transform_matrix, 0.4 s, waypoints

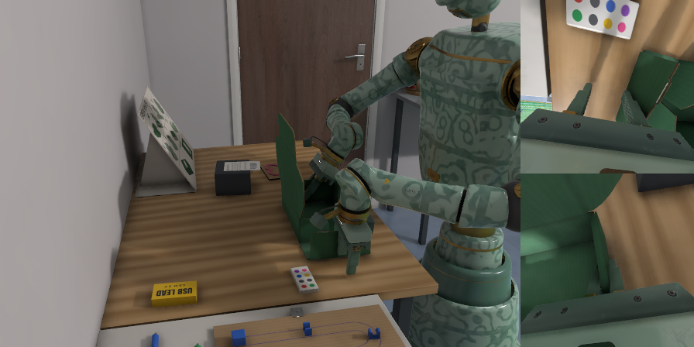R 490 -113 29, 58 -3 -81, -4 -100 1, 9. L 497 236 27, 0 -17 -99, -5 -99 17, 54. Base. Camera 844 1051 595, -17 -91 -38, -98 20 -3
right matrix: 0.814 -0.040 0.579 0.490 -0.028 -0.999 -0.030 -0.113 0.580 0.008 -0.814 0.029; gripper: 0.009
left matrix: 0.999 -0.047 0.001 0.497 -0.046 -0.985 -0.166 0.236 0.009 0.165 -0.986 0.027; gripper: 0.054
base: 0.000 0.000 0.000

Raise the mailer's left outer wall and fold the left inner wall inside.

right matrix: 0.812 -0.030 0.584 0.491 -0.017 -0.999 -0.026 -0.115 0.584 0.011 -0.812 0.019; gripper: 0.006
left matrix: 0.999 -0.047 -0.018 0.496 -0.050 -0.868 -0.494 0.211 0.008 0.494 -0.869 0.044
